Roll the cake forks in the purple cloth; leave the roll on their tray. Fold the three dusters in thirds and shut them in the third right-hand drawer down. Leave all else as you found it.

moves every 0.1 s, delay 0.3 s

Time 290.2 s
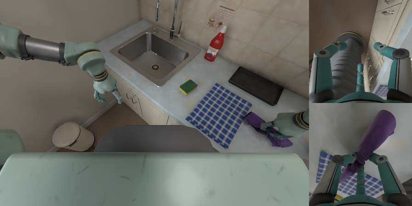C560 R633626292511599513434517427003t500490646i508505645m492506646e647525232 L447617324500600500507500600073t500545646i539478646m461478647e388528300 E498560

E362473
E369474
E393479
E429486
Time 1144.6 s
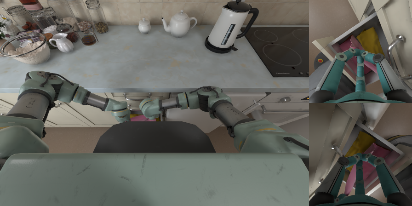C560 R501678330508596528504528404000t500498647i502507646m491501645e562596310 L453677322488598518502482598000t500503647i507497647m493496646e406575309 E500560

R502500496499501500500 L499501496499500501500
R502501493498501500500 L498503494497500500500
R502502488496501500500 L497505491496500500500
R502503485494501499500 L497507489495500500500
R502504483493501499500 L497508488494499501500
R502505483492501499500 L498509488494499501500e504504501
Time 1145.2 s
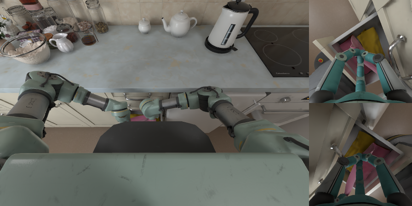C560 R501679328508596526503525403000t500498647i502507646m491501645e562597310 L453678320488598515501485599000t500503647i507497647m493496646e406576309 E500560

R502507483493501500500 L498510488494499501500
R501507484493501500500 L499511487495500501500
R501508484493501500500 L499511488495500501500
R501508485493501500500 L499511488495500501500
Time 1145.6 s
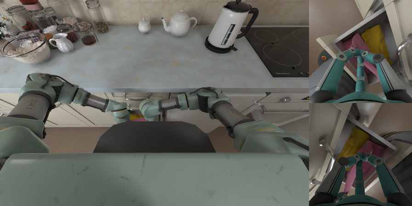C560 R501681322509598517502517401000t500498647i502507646m491501645e562598309 L452681317488599509500491600000t500503647i507497647m493496646e406577308 E500560

R502510485492501500500 L499511489494500500500
R502511485493501500500 L499510489494500500500
R502512485493501500500 L499511489494499500500
R502512486493501500500 L500511489494499501500
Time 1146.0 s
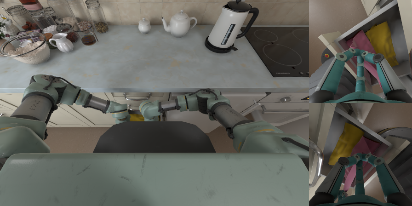C560 R501684317509599509501508400000t500498647i502507646m491501645e561599308 L452685313488599503500497600000t500503647i507497647m493496646e407579308 E500560

R502512487492501500500 L500512490494499501500
R502512488492501500500 L500512491494500501500
R501513488492501500500 L499513491493500500500
R501514488493501500500 L499513491493500500500
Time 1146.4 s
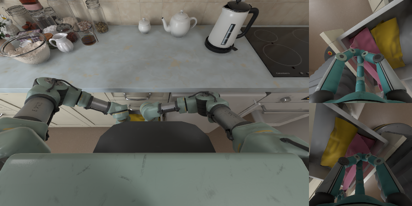C560 R501688312509600500500500400000t500498647i502507646m491501645e560602306 L452689310488599496499504600000t500503647i507497647m493496646e408582307 E500560

R501515488492501500500 L499513492493499500500
R502515489492501500500 L500513492494500501500
R502515491493501500500 L500513492494500501500
R502515492493501500500 L500513493494500501500
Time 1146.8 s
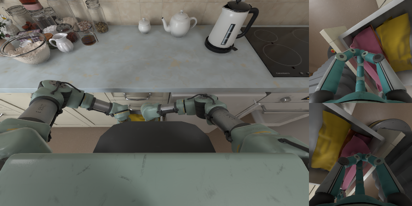C560 R501692309509599491500491400000t500498647i502507646m491501645e559604304 L452692307488599489498511599000t500503647i507496647m493496646e410585306 E500560

R501514493494500500500 L500511495495499500500
R501511495495500500500 L500509496496500500500
R501506496 L500505497
hold
